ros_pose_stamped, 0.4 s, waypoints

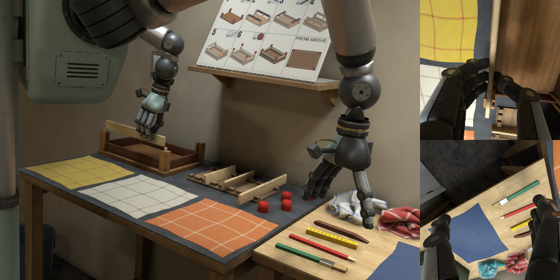R 508 -380 168, 0 0 -100, 0 100 0, 126, tips 0 -75 145, 23 74 147, 0 74 147, -23 74 147. L 393 398 128, -16 13 -98, 90 42 -10, 2, tips 0 12 144, 23 -8 146, 0 -8 146, -23 -7 146. Base. Camera -138 -969 480, 48 85 -24, 88 -47 9
right_pose: {position: {x: 0.5080, y: -0.3800, z: 0.1677}, orientation: {x: 0.000, y: -1.000, z: 0.000, w: 0.001}}
right_gripper: {position: 0.1261}
right_thumb: {thumb_x: 0.0000, thumb_y: -0.0753, thumb_z: 0.1451}
right_index: {index_x: 0.0230, index_y: 0.0736, index_z: 0.1467}
right_middle: {middle_x: 0.0000, middle_y: 0.0736, middle_z: 0.1467}
right_ring: {ring_x: -0.0230, ring_y: 0.0736, ring_z: 0.1467}
left_pose: {position: {x: 0.3934, y: 0.3983, z: 0.1280}, orientation: {x: -0.540, y: -0.835, z: -0.009, w: 0.104}}
left_gripper: {position: 0.0021}
left_thumb: {thumb_x: 0.0000, thumb_y: 0.0120, thumb_z: 0.1445}
left_index: {index_x: 0.0230, index_y: -0.0081, index_z: 0.1464}
left_middle: {middle_x: 0.0000, middle_y: -0.0078, middle_z: 0.1458}
left_ring: {ring_x: -0.0230, ring_y: -0.0072, ring_z: 0.1464}
base: {forward: 0.0000, left: 0.0000, turn_left: 0.000}

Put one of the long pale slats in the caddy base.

right_pose: {position: {x: 0.5079, y: -0.3801, z: 0.1677}, orientation: {x: 0.000, y: -1.000, z: 0.000, w: 0.001}}
left_pose: {position: {x: 0.3924, y: 0.3992, z: 0.1198}, orientation: {x: -0.540, y: -0.836, z: -0.011, w: 0.100}}
left_gripper: {position: 0.0000}
left_thumb: {thumb_x: 0.0000, thumb_y: -0.0102, thumb_z: 0.1333}
left_index: {index_x: 0.0230, index_y: 0.0057, index_z: 0.1396}
left_middle: {middle_x: 0.0000, middle_y: 0.0060, middle_z: 0.1390}
left_ring: {ring_x: -0.0230, ring_y: 0.0076, ring_z: 0.1388}
base: {forward: 0.0000, left: -0.0001, turn_left: 0.000}
